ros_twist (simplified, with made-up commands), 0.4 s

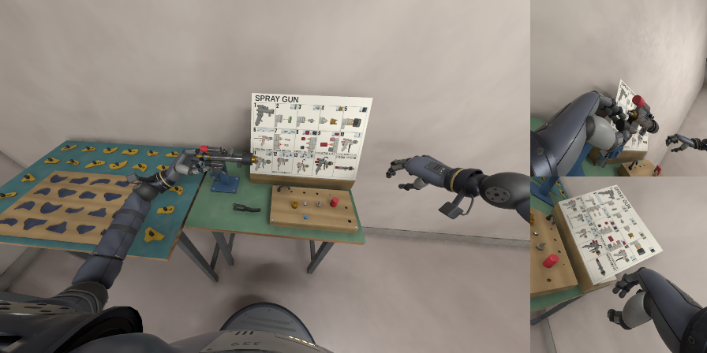R 547 -363 971, 41 1 -91, 72 60 33, 30, tips 15 24 125, 24 69 126, 6 69 125, -10 40 66, -22 39 59. L 532 252 989, 4 -100 0, -89 -3 -45, 19, tips 17 -29 124, 24 -62 125, 6 -62 125, -10 -40 61, -22 -40 55. Base. Camera 130 8 1394, 67 8 -74, 12 -99 0

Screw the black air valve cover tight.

right_twist: {linear: {x: 0.000, y: 0.000, z: 0.000}, angular: {x: 0.00, y: 0.00, z: 0.00}}
right_gripper: {position: 0.030}
right_thumb: {thumb_x: 0.000, thumb_y: 0.000, thumb_z: 0.000}
right_index: {index_x: 0.000, index_y: 0.000, index_z: 0.000}
right_middle: {middle_x: 0.000, middle_y: 0.000, middle_z: 0.000}
right_ring: {ring_x: 0.000, ring_y: 0.000, ring_z: 0.000}
right_little: {little_x: 0.000, little_y: 0.000, little_z: 0.000}
left_twist: {linear: {x: 0.000, y: -0.004, z: 0.003}, angular: {x: -0.08, y: 2.00, z: -0.02}}
left_gripper: {position: 0.019}
left_thumb: {thumb_x: -0.002, thumb_y: 0.007, thumb_z: 0.001}
left_index: {index_x: -0.003, index_y: 0.006, index_z: 0.000}
left_middle: {middle_x: 0.000, middle_y: 0.008, middle_z: 0.001}
left_ring: {ring_x: 0.000, ring_y: 0.000, ring_z: 0.012}
left_little: {little_x: -0.001, little_y: 0.002, little_z: 0.012}
cmd_vel: {linear: {x: 0.000, y: 0.000}, angular: {z: 0.003}}
